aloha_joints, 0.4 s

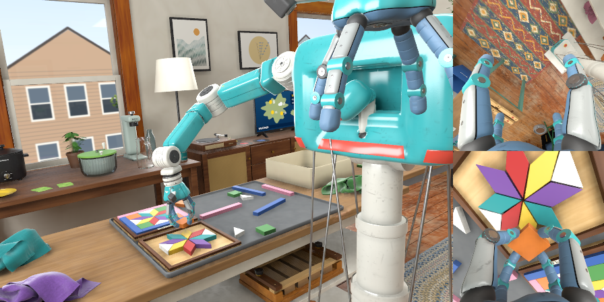R joints 26 75 -59 90 85 -63 97, 298 -488 66, -13 9 -99, 17 -98 -11, 42, tips 0 -27 123, 28 0 123, 0 28 123, -28 0 123. L joints 87 55 -62 75 -85 105 -52, 498 292 448, 1 1 -100, -1 -100 -1, 126, tips 0 73 123, 73 0 123, 0 -73 123, -73 0 123. Torso joints 588. Base. Camera 804 466 479, -58 -79 -18, -80 60 -7
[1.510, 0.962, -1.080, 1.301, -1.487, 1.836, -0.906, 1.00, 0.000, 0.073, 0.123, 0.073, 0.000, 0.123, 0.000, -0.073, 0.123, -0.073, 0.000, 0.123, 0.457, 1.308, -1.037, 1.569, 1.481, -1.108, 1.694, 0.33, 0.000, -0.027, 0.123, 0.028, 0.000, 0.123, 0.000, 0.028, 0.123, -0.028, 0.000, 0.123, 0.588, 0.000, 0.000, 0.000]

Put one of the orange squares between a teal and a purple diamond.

[1.510, 0.962, -1.080, 1.303, -1.487, 1.837, -0.905, 1.00, 0.000, 0.073, 0.123, 0.073, 0.000, 0.123, 0.000, -0.073, 0.123, -0.073, 0.000, 0.123, 0.605, 1.095, -1.018, 1.177, 1.526, -1.206, 1.716, 0.22, 0.000, -0.017, 0.119, 0.014, 0.001, 0.118, 0.000, 0.015, 0.118, -0.016, 0.001, 0.119, 0.588, 0.000, 0.000, 0.000]
